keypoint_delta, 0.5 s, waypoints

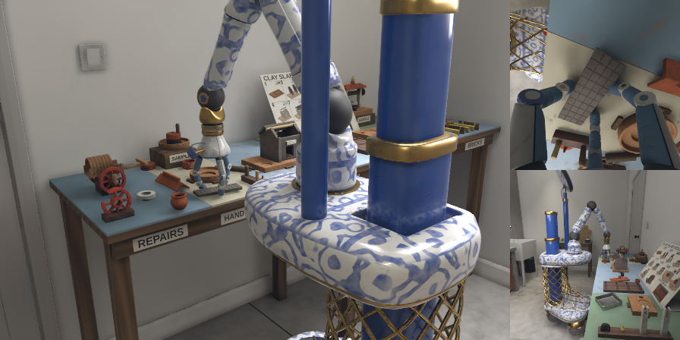R -123 425 1241, -1 100 0, -45 0 89, 57, tips 0 -41 147, 26 17 149, -33 19 147. Base. Camera 442, -1 29 96, 100 3 0

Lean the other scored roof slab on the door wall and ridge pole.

R502443514490502520505499491t500507498i493492498m501499500 B500500500
